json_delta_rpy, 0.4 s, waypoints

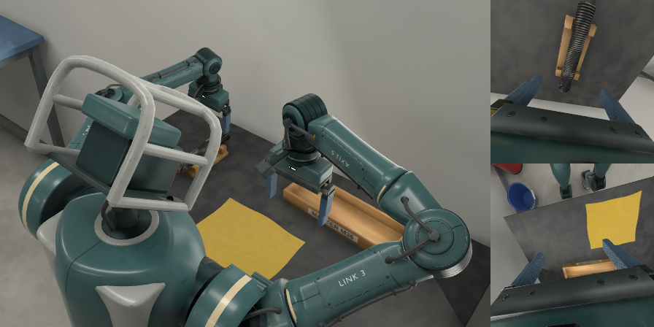R 327 -130 323, 0 0 -100, 0 100 0, 110. L 625 373 135, 9 10 -99, -5 99 9, 110. Base. Camera -323 -525 1050, 60 48 -64, 63 -78 1

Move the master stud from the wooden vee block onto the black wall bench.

{"right": {"position": {"x": 0.1, "y": -0.1, "z": 0.0}}, "left": {"position": {"x": -18.1, "y": 1.7, "z": -9.5}, "rotation": {"roll": -4.8, "pitch": 5.7, "yaw": -2.1}}, "base": {"forward": -0.1, "left": 0.2, "turn_left": 0.0}}
